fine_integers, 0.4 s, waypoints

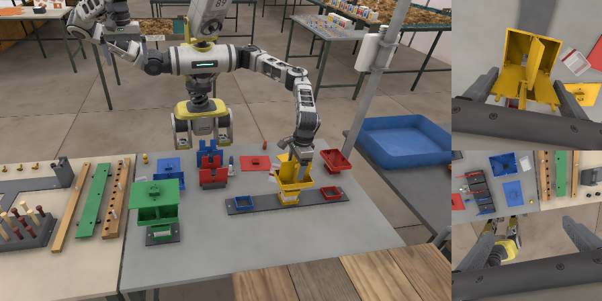R 301 -300 1317, 0 0 -100, 0 -100 0, 110. L 598 257 982, 0 0 -100, -100 7 0, 87. Base. Camera 1273 -194 1651, -76 20 -61, 23 97 3
30101,-30031,131721,31412,-20,24,11000,59837,25679,98239,-21417,22966,-60,8714,0,0,0

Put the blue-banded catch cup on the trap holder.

30055,-30064,131702,31408,-20,26,11000,59827,25666,98351,-21413,22963,-62,9631,-2,-1,0
